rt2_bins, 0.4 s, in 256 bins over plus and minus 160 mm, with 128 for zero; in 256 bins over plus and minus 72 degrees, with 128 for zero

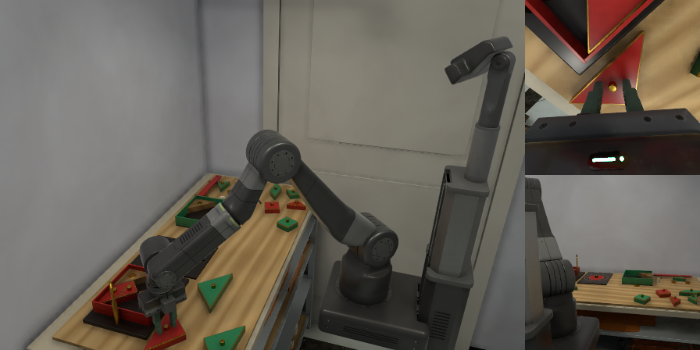R 533 344 49, 0 0 -100, -56 -83 0, 30. Base. Camera 19 1073 896, 29 -85 -43, -95 -32 0

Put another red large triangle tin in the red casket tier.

0 128 128 127 128 128 128 255 128 128 128
